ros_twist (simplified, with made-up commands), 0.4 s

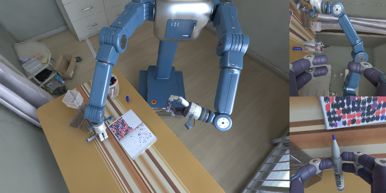R 687 -432 28, 10 -15 -98, 79 61 -1, 14, tips 0 -17 129, 12 13 130, -12 14 130. L 603 -87 266, -35 -94 0, 0 0 100, 35, tips 0 27 129, 12 -25 130, -12 -25 130. Camera 902 -186 824, -50 0 -87, -3 100 2

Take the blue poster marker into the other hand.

right_twist: {linear: {x: -0.065, y: 0.149, z: 0.147}, angular: {x: 0.01, y: 0.01, z: 1.22}}
right_gripper: {position: 0.000}
right_thumb: {thumb_x: 0.000, thumb_y: 0.003, thumb_z: 0.000}
right_index: {index_x: 0.000, index_y: 0.000, index_z: 0.000}
right_middle: {middle_x: 0.000, middle_y: 0.000, middle_z: 0.000}
left_twist: {linear: {x: 0.000, y: 0.000, z: 0.000}, angular: {x: 0.00, y: 0.00, z: 0.00}}
left_gripper: {position: 0.033}
left_thumb: {thumb_x: 0.000, thumb_y: -0.002, thumb_z: 0.002}
left_index: {index_x: 0.000, index_y: 0.000, index_z: 0.000}
left_middle: {middle_x: 0.000, middle_y: 0.000, middle_z: 0.000}
